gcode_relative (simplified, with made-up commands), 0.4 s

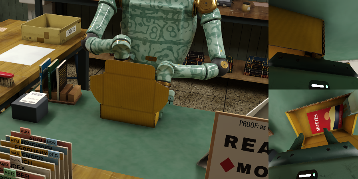R 496 -50 118, 1 6 -100, 1 100 6, 69. L 491 121 19, 51 0 -86, 0 100 0, 9. Base. Camera 2015 378 839, -88 -22 -41, -26 96 5

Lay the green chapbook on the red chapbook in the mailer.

T1 G91 G1 X-0.2 Y-79.8 Z43.3 A-2.6 B0.2 C-0.1 S50.4
T2 G91 G1 X0.0 Y0.0 Z0.0 A0.0 B0.0 C0.0 S0.0
